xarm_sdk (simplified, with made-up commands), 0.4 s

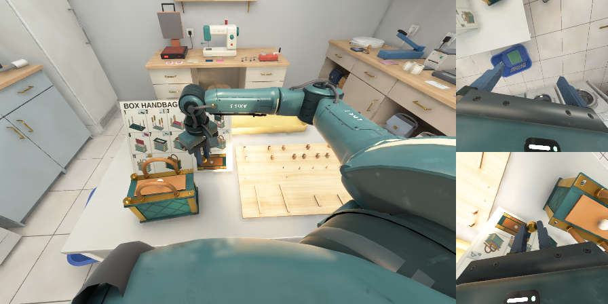R 463 -147 168, 0 -1 -100, -31 95 -1, 21. L 475 377 426, 0 0 -100, -61 79 0, 110. Base. Head -29 46. Camera 100 -39 577, 61 -34 -72, -49 -87 0
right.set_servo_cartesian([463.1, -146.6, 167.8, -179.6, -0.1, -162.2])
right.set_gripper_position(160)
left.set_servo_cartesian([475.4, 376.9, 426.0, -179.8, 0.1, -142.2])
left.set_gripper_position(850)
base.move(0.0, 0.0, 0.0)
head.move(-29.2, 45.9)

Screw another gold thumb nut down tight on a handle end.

right.set_servo_cartesian([461.4, -95.6, 166.2, -179.6, 0.1, -154.8])
right.set_gripper_position(3)
left.set_servo_cartesian([475.7, 377.0, 425.8, -179.7, 0.0, -142.2])
head.move(-29.1, 45.9)
